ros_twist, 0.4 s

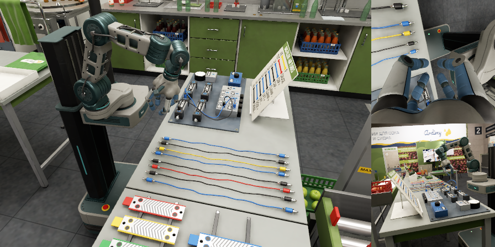R 308 -158 1007, -34 8 -94, -47 85 25, 35, tips 0 -27 158, 27 0 158, 0 27 158, -27 0 157. Base. Camera 572 -1043 1584, -14 80 -59, 99 17 -1

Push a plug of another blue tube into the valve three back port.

twist: {linear: {x: 0.034, y: 0.020, z: -0.036}, angular: {x: 0.06, y: 0.48, z: 0.53}}
gripper: {position: 0.035}
thumb: {thumb_x: 0.000, thumb_y: 0.000, thumb_z: 0.000}
index: {index_x: 0.000, index_y: 0.000, index_z: 0.000}
middle: {middle_x: 0.000, middle_y: 0.000, middle_z: 0.000}
ring: {ring_x: 0.000, ring_y: 0.000, ring_z: 0.000}
cmd_vel: {linear: {x: 0.000, y: 0.000}, angular: {z: 0.000}}
